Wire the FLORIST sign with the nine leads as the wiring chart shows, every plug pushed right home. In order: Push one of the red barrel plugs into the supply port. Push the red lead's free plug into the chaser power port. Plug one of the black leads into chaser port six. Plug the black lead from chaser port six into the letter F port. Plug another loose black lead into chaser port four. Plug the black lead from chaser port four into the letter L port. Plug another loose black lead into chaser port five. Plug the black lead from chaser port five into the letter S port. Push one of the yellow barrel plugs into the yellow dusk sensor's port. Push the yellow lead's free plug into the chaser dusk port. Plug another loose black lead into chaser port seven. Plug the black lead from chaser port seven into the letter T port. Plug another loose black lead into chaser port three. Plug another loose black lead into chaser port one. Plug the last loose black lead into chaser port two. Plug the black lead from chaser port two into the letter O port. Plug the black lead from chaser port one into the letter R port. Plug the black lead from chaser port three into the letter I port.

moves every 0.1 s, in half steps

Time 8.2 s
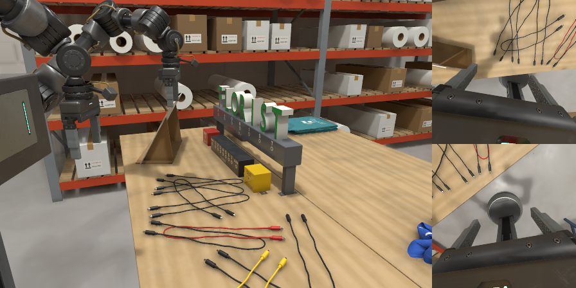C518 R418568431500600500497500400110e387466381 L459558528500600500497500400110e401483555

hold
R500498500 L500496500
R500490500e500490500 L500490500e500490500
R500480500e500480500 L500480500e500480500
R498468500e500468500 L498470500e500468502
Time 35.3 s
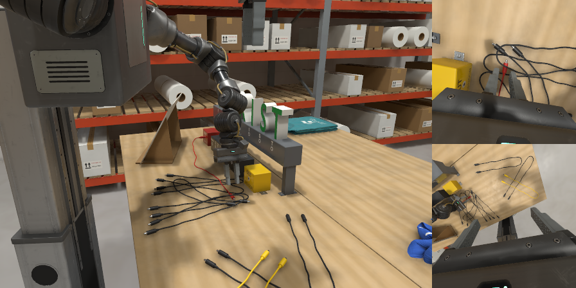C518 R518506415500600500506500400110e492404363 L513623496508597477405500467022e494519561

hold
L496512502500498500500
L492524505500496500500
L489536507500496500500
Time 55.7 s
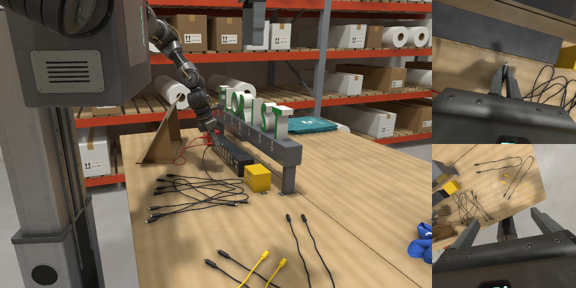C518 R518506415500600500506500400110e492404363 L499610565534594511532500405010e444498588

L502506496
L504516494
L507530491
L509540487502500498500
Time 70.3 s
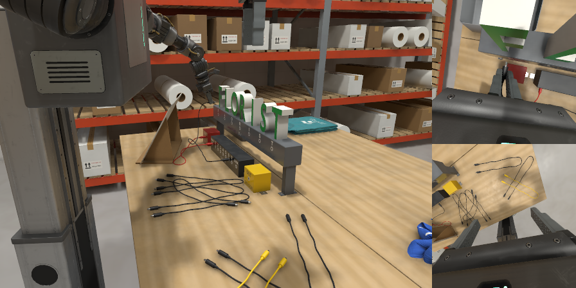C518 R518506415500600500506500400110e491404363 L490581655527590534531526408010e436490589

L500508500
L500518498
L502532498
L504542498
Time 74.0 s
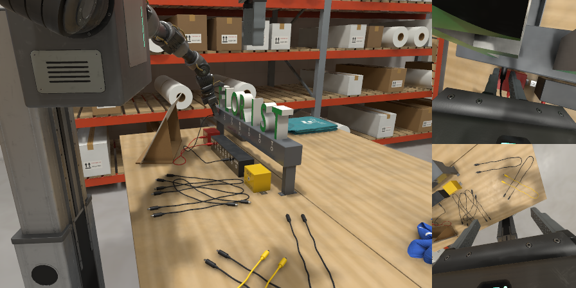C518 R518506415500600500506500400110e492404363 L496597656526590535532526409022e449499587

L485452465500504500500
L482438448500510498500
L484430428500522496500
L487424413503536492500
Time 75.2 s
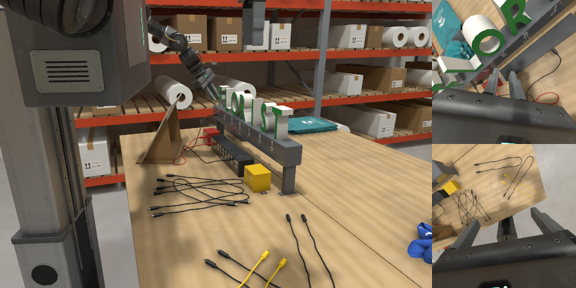C518 R518506415500600500506500400110e492404363 L499567603552584516448546428022e409476585

L542512375531582517500
L543512373531584515500
L540510375531584513500
L540510375531584511500
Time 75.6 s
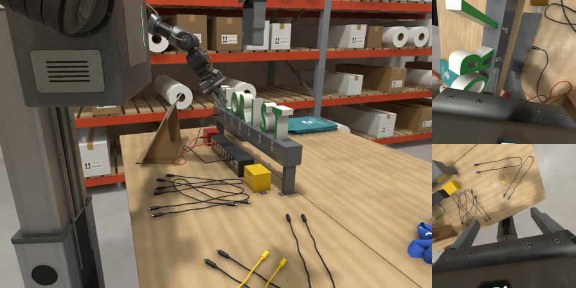C518 R518506415500600500506500400110e492404363 L507569578549587505415549479022e420479588

L540510375529584508500
L542512375528584506500
L542512375526582504500
L540510375526582502500
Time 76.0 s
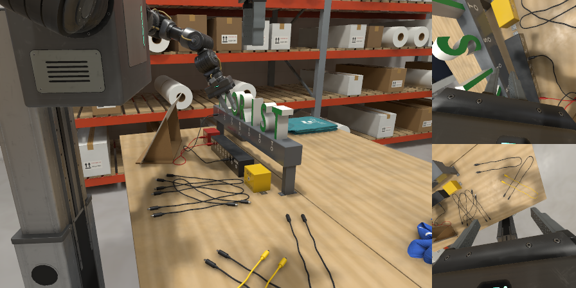C518 R518506415500600500506500400110e492404363 L514571556545589497416544531022e436488589

L540510375526582500500e613550487
L542510375526582500500e626548478
L542510375524580498500e631540467
L540510375522578496500
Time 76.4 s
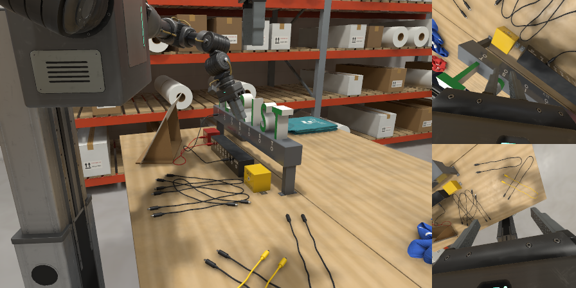C518 R518506415500600500506500400110e491404363 L524573529540591488453532582022e460497585

L540510375521578494500
L540510377519576492500
L540508377519576492500
L540508375519576490500
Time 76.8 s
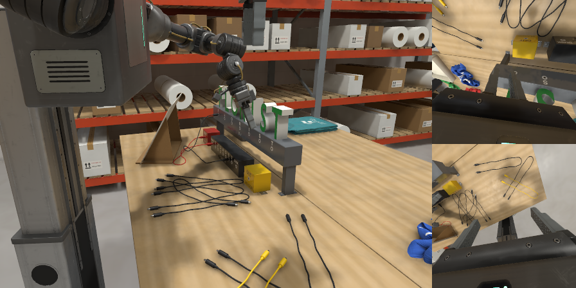C518 R518506415500600500506500400110e492404363 L532575504536591480503520598022e484504574

L540510375517576487500
L540514379517574487500e591522419
L539524389519574488500e583518413
L536538405523572490500e576518408
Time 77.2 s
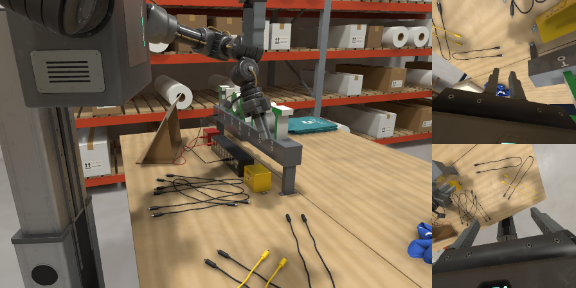C518 R518506415500600500506500400110e492404363 L540579481531591474553506585022e503509557

L535558423531570495500
L531576440536570501500
L530590454540572505500
L529598464542574507500
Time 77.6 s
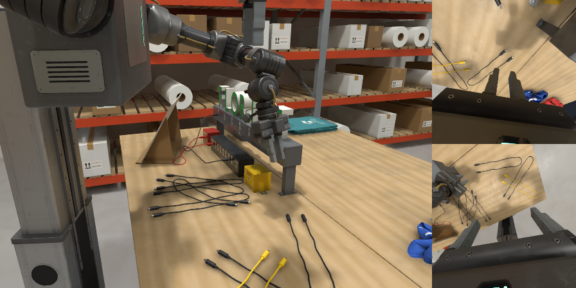C518 R518506415500600500506500400110e492404363 L546593467520596483586491549022e516513536

L529602468541576511500
L527600470537574515500
L524592472531566515500
L520584478525554514500
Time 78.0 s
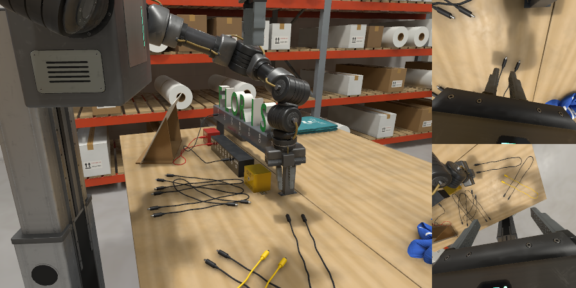C518 R518506415500600500506500400110e492404363 L552613461506600501600494499022e524518510

L513566485517538511500
L507546493509520507500
L504526498504510500500
hold
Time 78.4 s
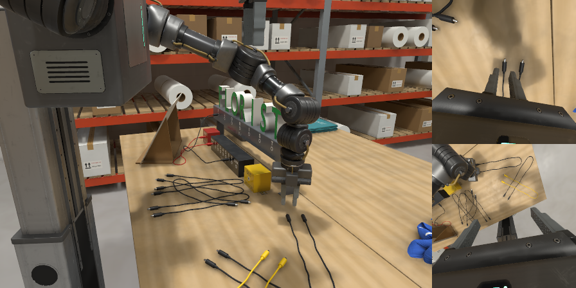C518 R518506415500600500506500400110e492404363 L554623459501600509598500481022e523522495

hold
hold
hold
L500506498500500500504
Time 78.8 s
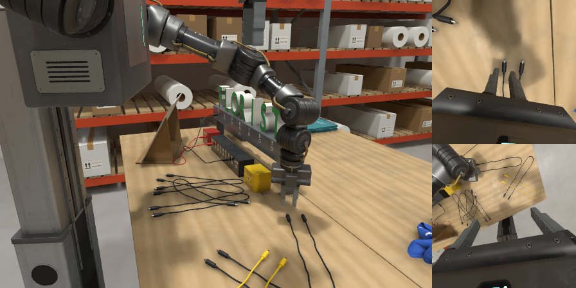C518 R518506415500600500506500400110e492404363 L554623459502600509598500480022e523522495

L500514498500502502500
L500526498500506502500
L500532496500508500500
L500538496500506500500
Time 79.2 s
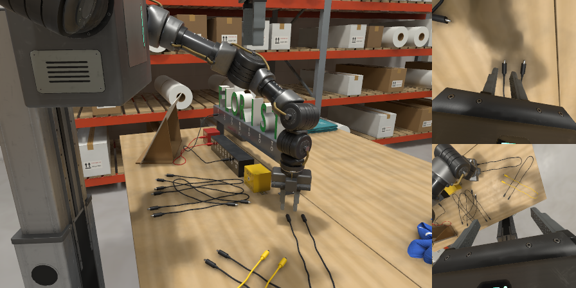C518 R518506415500600500506500400110e492404363 L554628459501600509597501477026e522525492

L500538496500504500500
L500534498
L500526498500502498500
L500518500
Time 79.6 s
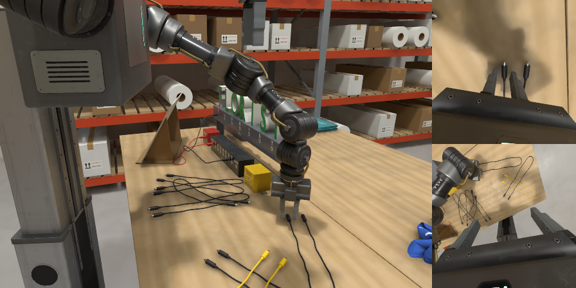C518 R518506415500600500506500400110e492404363 L554635458502600509597501475026e520529488

L502512500
hold
L498502500
hold
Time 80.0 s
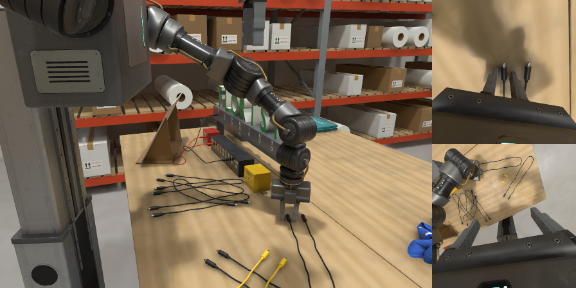C518 R518506415500600500506500400110e492404363 L554636458502600509597500475026e519530487

L500500500500500500474
hold
hold
hold
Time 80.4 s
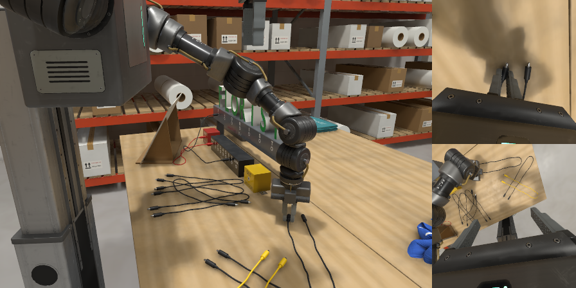C518 R518506415500600500506500400110e492404363 L554636458502600509597500475011e519530487

hold
hold
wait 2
L500492500
L500484500
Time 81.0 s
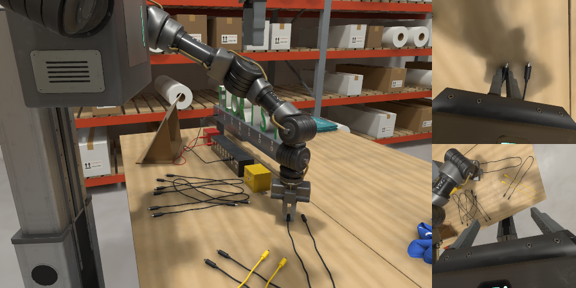C518 R518506415500600500506500400110e492404363 L554636458502600509597500475010e519530487

L500468502
L498454504
L489440507498492500500
L475436512496480498500
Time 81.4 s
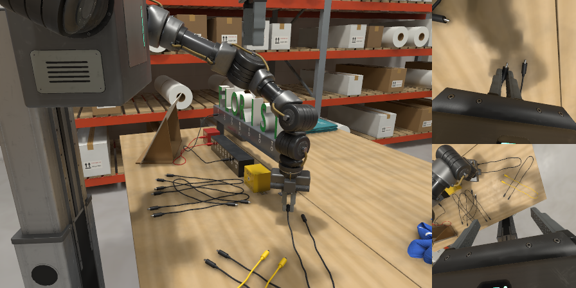C518 R518506415500600500506500400110e492404363 L553626459502600508598499478010e522524493

L456442524492462495500
L437454535489446493500
L418468545485430493500
L406478548481422492500
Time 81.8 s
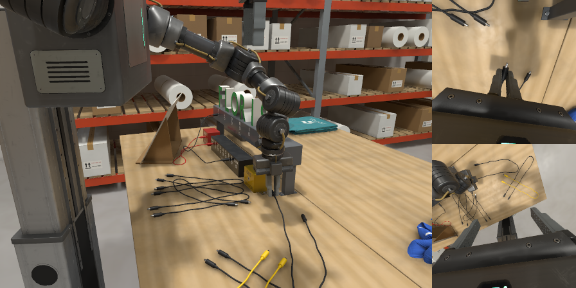C518 R518506415500600500506500400110e492404363 L540617466506600501598494517010e521523514

L401482552479416492500
L399484552478416494500
L399484552478416498500
L399484552476416500500
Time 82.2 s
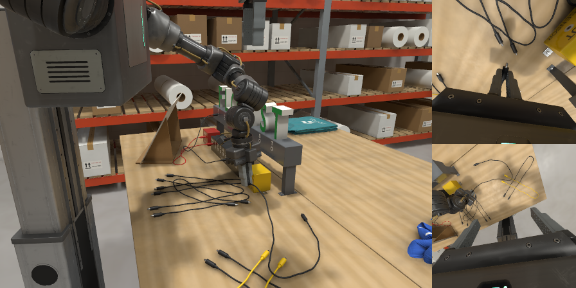C518 R518506415500600500506500400110e492404363 L521613476513599492573496568010e509528538

L401484552474416502500
L399484552474418504500
L405488554475420506500e404500596
L415490555477420510500
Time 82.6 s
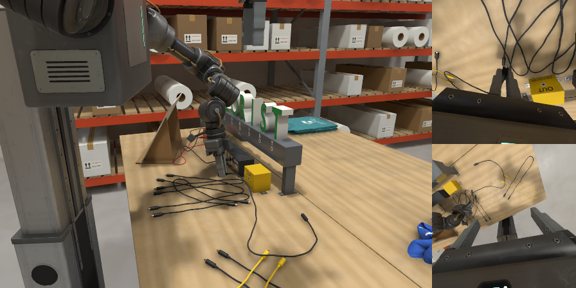C518 R518506415500600500506500400110e492404363 L502610487517597483526512596010e491530557

L433496557481418514500
L451502558487418517500
L469512562494416520500
L481516563500416522500
